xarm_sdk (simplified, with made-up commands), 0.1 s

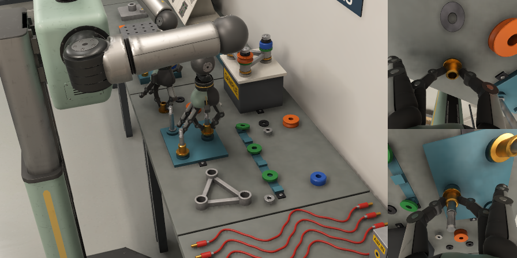R 420 32 63, 1 0 -100, -99 12 -1, 20, tips 0 -21 144, 23 88 141, 0 17 146, -23 89 140. L 323 273 28, -10 -6 -99, 51 -86 0, 25, tips 0 22 145, 23 -99 133, 0 -20 147, -23 -99 133. Base. Camera 45 -1434 1067, 18 81 -56, 96 -26 -6
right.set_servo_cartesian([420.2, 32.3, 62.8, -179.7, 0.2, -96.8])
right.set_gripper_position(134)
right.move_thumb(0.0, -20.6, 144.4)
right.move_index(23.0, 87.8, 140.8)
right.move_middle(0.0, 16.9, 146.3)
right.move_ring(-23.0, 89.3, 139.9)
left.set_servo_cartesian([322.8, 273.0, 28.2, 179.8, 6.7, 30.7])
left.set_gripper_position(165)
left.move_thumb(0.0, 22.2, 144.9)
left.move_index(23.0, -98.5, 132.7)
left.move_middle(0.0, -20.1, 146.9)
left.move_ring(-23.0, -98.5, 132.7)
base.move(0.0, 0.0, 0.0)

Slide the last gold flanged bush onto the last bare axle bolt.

right.set_servo_cartesian([420.4, 32.6, 55.1, -179.5, 0.3, -96.9])
right.set_gripper_position(34)
right.move_thumb(0.0, -12.6, 141.4)
right.move_index(23.0, 88.8, 140.8)
right.move_middle(0.0, 3.9, 141.3)
right.move_ring(-23.0, 89.5, 140.0)
left.set_servo_cartesian([322.5, 273.0, 27.2, 179.7, 6.6, 30.8])
left.set_gripper_position(48)
left.move_thumb(0.0, 17.2, 144.9)
left.move_index(23.0, -102.7, 128.6)
left.move_middle(0.0, -14.1, 146.9)
left.move_ring(-23.0, -102.7, 128.6)
base.move(0.0, -0.1, 0.0)
